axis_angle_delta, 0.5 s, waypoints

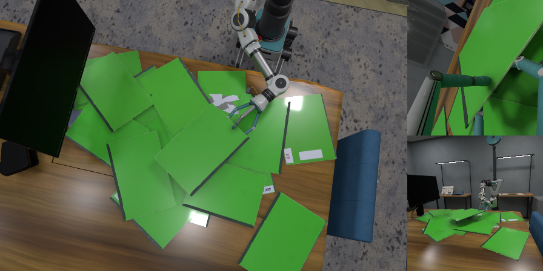R 884 -63 117, 83 -51 -22, -18 11 -98, 64, tips 0 23 183, 33 31 200, -35 30 200. Base. Camera 1268 -80 1418, -24 -7 -97, -30 95 1

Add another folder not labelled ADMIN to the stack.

position: 0.0 0.0 0.1; rotation: -0.19 -0.97 -0.18 0.2; gripper: 6.3; thumb: 0.0 1.4 -1.1; index: 0.0 -1.3 0.0; middle: 0.1 -1.1 0.0
base: 13.2 7.9 7.5
